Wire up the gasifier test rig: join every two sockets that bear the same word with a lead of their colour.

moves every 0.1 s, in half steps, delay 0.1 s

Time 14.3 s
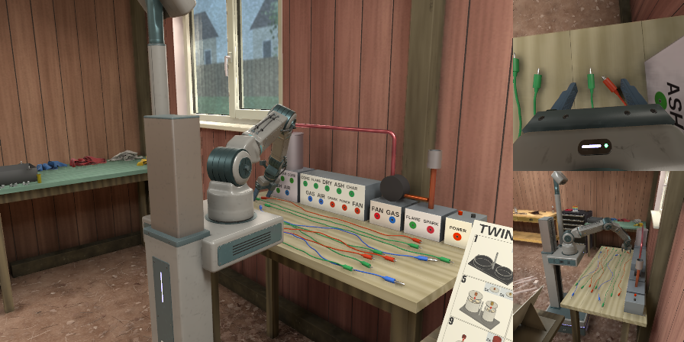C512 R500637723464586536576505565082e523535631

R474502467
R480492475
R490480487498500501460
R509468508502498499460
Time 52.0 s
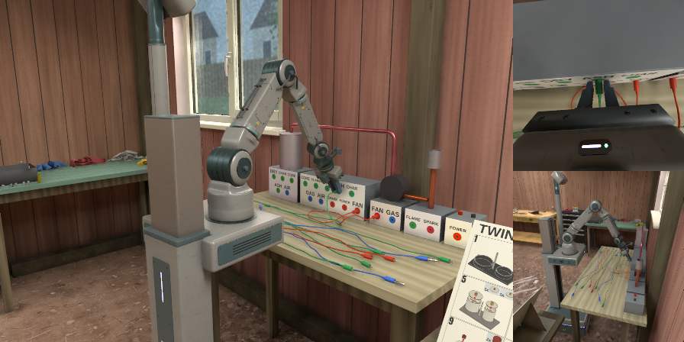C512 R582614660541584535566500425019e519495603

R491500492
hold
R498498497
hold
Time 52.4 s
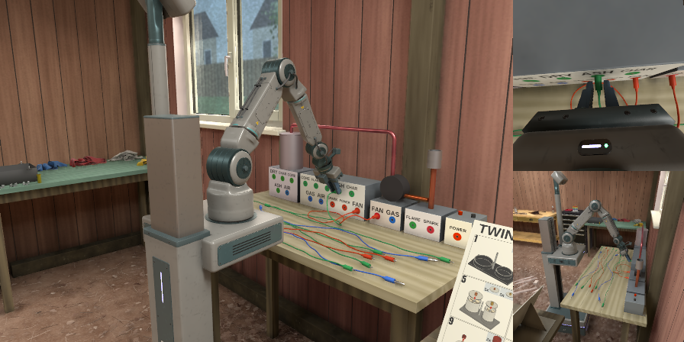C512 R581614658541584535566500425019e519494602

R500500500500500500481
hold
hold
hold
hold
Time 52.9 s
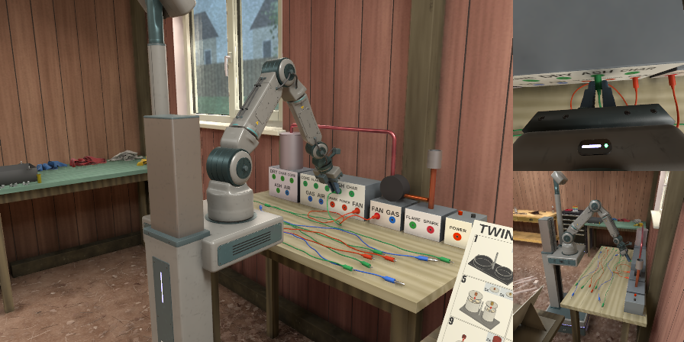C512 R581614658541584535566500424012e519494602

hold
R504500505502500499504
R508500507
R516500513503500498500
R522500518505500493500
R526500523
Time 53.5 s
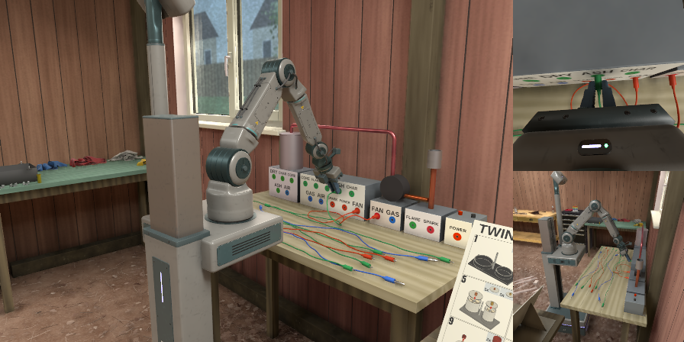C512 R581614659541584536565500424012e519495602

R528498526505500493500
R527498525
R526498523507498492500
hold
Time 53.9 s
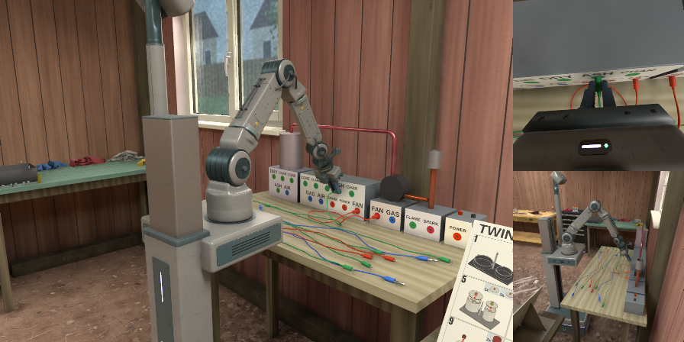C512 R581614659541584536566500425012e520495602

hold
R526498523505500493500
hold
hold
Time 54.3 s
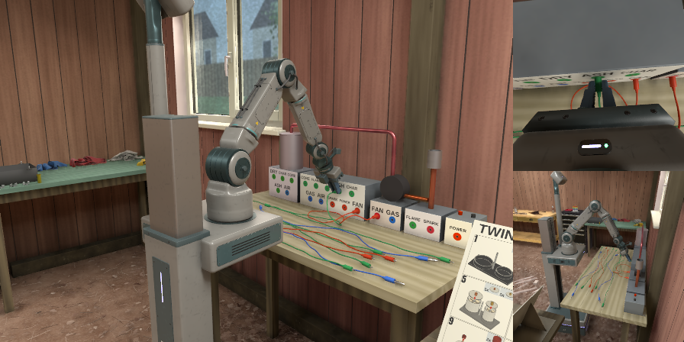C512 R581614659541584536566500424012e520495602

R518498516503500495500
R513500510502500496500
R505500503502500499500
R499500498500500500500
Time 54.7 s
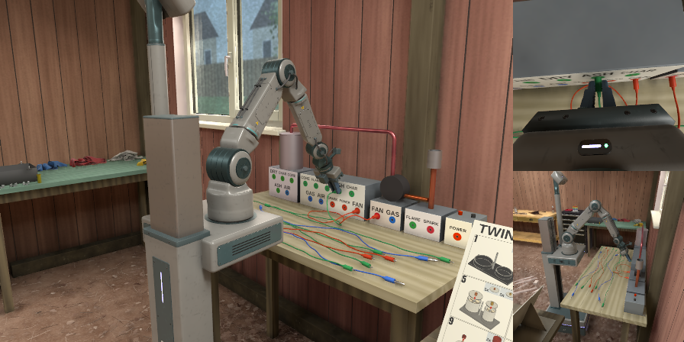C512 R581614659541584536565500424012e519494602

hold
R499500498
hold
hold
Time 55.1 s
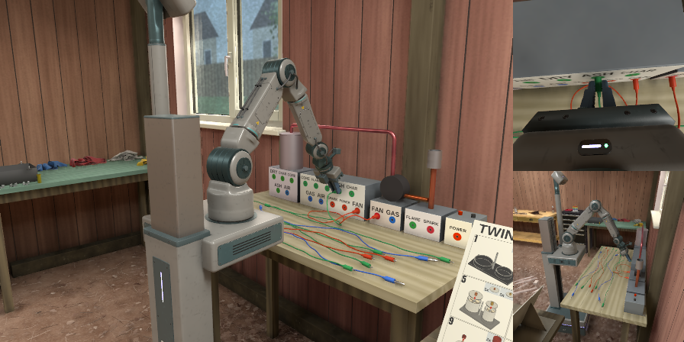C512 R581614659542584536565500424012e519494602

R499500498498500501510
hold
hold
hold
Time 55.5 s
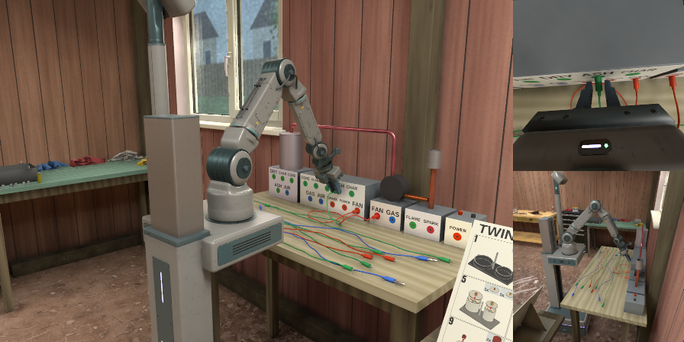C512 R581614659541584535566500424022e519494602

R498498497500500500504
R491494495
R480488491500496500500
R463480486500492500500
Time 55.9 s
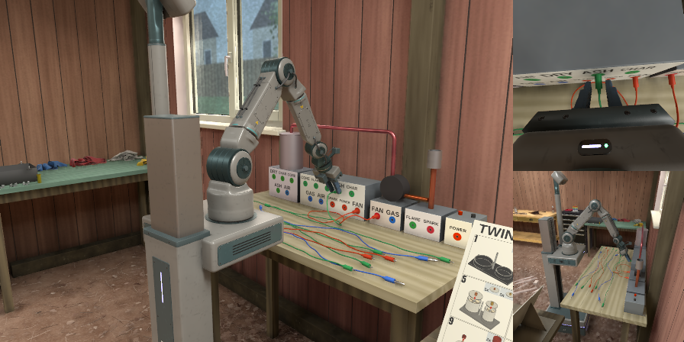C512 R579612658541584536566500425026e518493601

R444478483500486500500
R424478484500478500500
R410484490500472503500
R403490500500466503500
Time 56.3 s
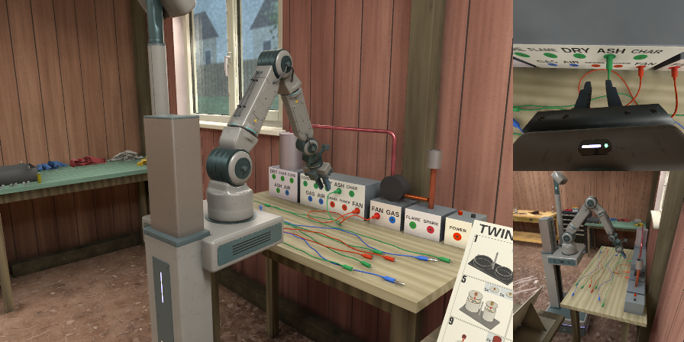C512 R564608655535584541577500436026e515486591

R402498514498464501500
R406502529498462501500
R411506542498462501500
R423506551500462503500
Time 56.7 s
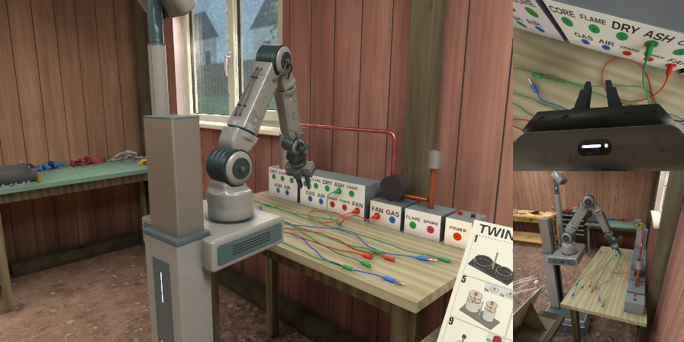C512 R544608660522585548591499459026e514484588

R429506559500462503500
R436502564498462501500
R435502566498462501500
R437500568500464500500
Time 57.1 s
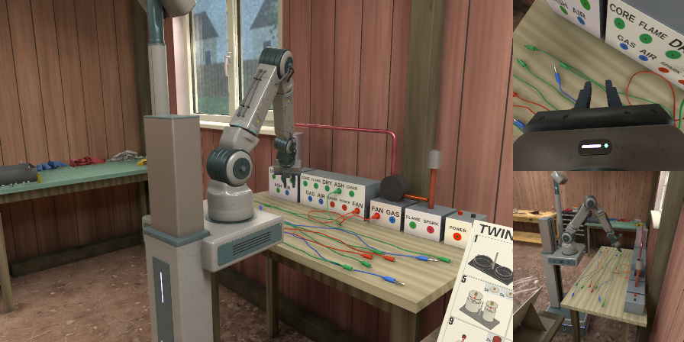C512 R529609673507585551599500486026e516487593

R438502567500464500500
R438502567500462500500
R441504567498462501500
R442506569498462501500
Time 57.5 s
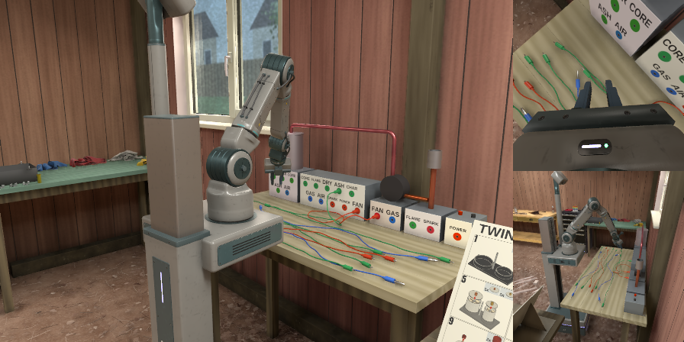C512 R516609687493586551599500514026e518493600

R442512569500464500500
R445520569500464500500e510546551
R448526569500462500500
R449534568500462500500
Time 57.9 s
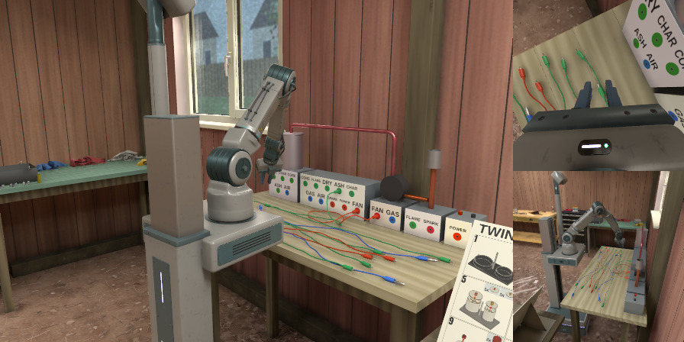C512 R504613702479586546591500541026e521503611

R451540564500464500500
R452544558500468500500
R458544551500472500500
R467540539500478500500
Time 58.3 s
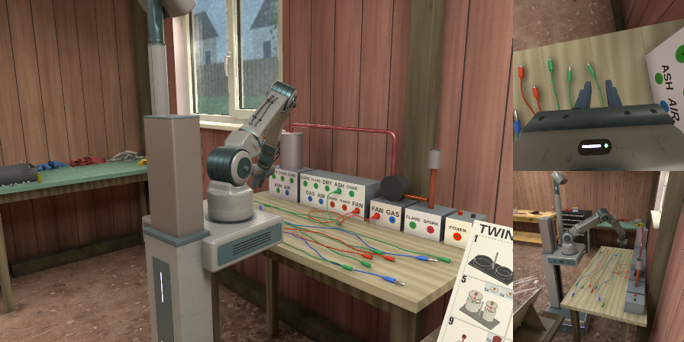C512 R494622715469587539579500562026e522518623

R475530527500486500500
R487520516
R493510508
hold
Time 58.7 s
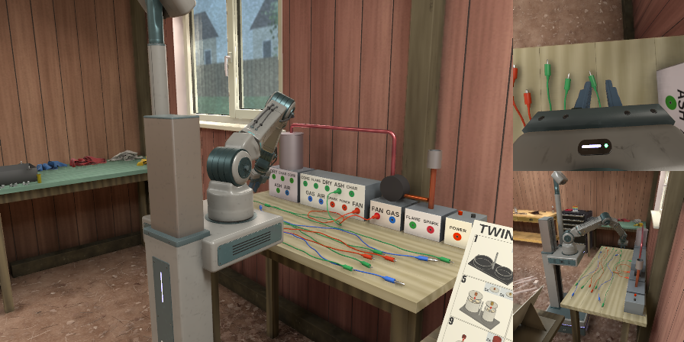C512 R490627719467587537574500567026e521524628

R500500500500500500500
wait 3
R492508499500496500504
R482518496500492500500
R479528496500490500500
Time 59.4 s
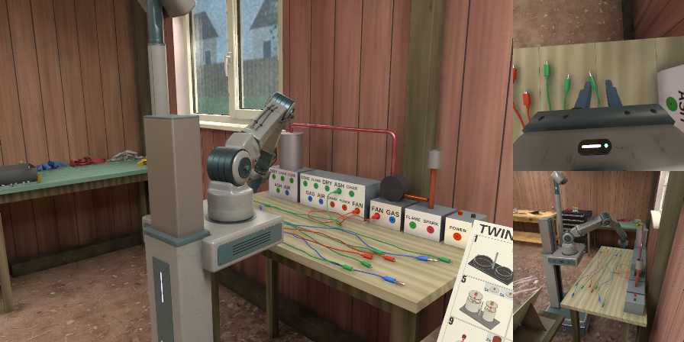C512 R489628719466587536573500568030e521526629

R483532495502490499500
R490534497
R496532498
R500522500
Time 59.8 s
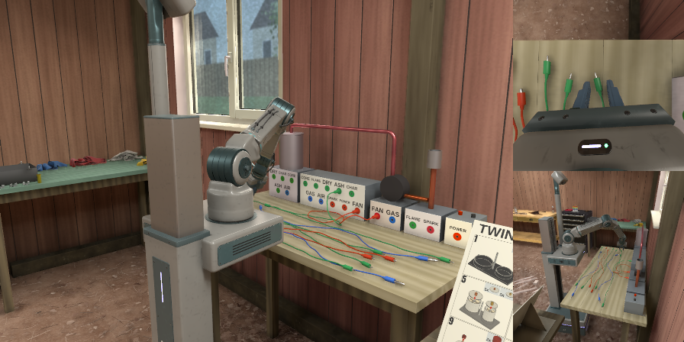C512 R486635718464587535569500572030e521531631

R499514498
hold
R499504498
R500504500498500501470
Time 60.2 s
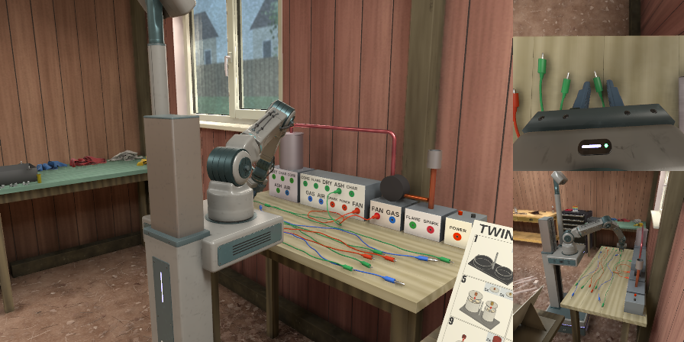C512 R486637718464586535570499572030e521532631

hold
hold
R499504498
hold
